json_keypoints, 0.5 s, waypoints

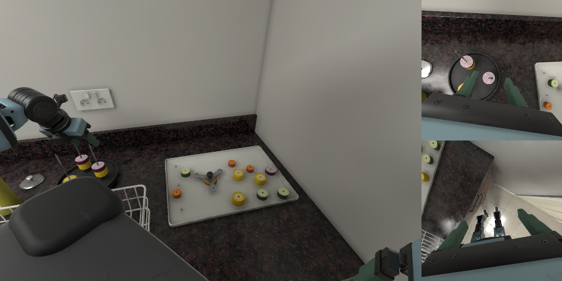R 263 -111 271, 16 0 -99, 0 -100 0, 110. L 266 704 188, 41 27 -87, 55 -84 0, 57. Base. Head 35 34. Camera 76 51 554, 68 47 -56, 57 -82 0
{"right": {"points": [243.1, -111.3, 389.3, 262.9, -46.5, 270.8, 262.8, -176.5, 271.0]}, "left": {"points": [216.3, 671.6, 292.9, 286.9, 671.3, 188.5, 244.5, 735.8, 188.1]}, "base": [0.0, 0.0, 0.000], "head": [0.609, 0.595]}

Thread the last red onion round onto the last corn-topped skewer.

{"right": {"points": [243.3, -111.3, 389.3, 263.0, -46.4, 270.8, 262.9, -176.4, 271.0]}, "left": {"points": [266.4, 611.6, 321.2, 336.7, 604.3, 216.8, 300.6, 672.7, 216.4]}, "base": [0.1, -0.1, 0.000], "head": [0.608, 0.595]}
